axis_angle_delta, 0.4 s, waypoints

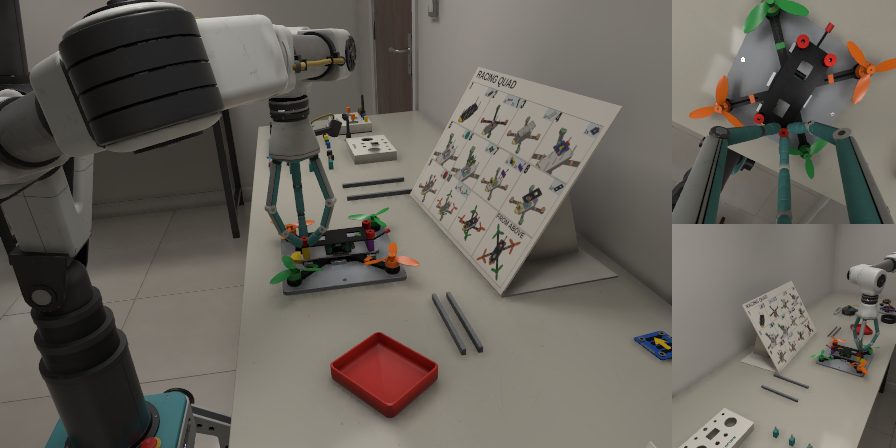R 469 -110 58, 0 0 -100, 2 -100 0, 10, tips 0 -12 199, 9 6 199, -9 6 199. Base. Camera 468 -860 428, 7 90 -42, 99 -11 -8

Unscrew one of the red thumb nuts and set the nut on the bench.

position: 0.0 0.0 0.1; rotation: 0.00 0.00 1.00 63.1; gripper: 0.0; thumb: 0.0 0.8 -0.3; index: -0.9 -0.7 -0.4; middle: 1.0 -0.5 -0.3
base: 0.0 0.0 0.0
